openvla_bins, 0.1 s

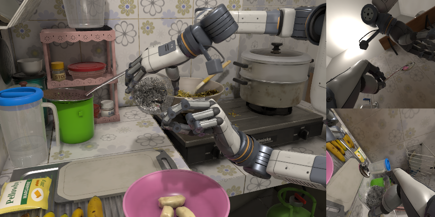R -27 -46 686, -19 62 76, -98 -7 -19, 96, tips 15 -10 123, 21 104 125, 5 97 126, -13 93 122, -28 97 106. L 10 23 526, -98 7 -16, -1 90 44, 0, tips 15 -40 125, 24 -54 125, 6 -53 125, -10 -43 56, -22 -41 51. Camera 455, 0 -94 -35

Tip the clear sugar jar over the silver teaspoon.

128 128 128 128 128 128 215 128 128 128 128 128 128 128 128 128 128 128 128 128 128 128 128 128 128 128 128 128 0 128 128 128 128 128 128 128 128 128 128 128 128 128 128 128
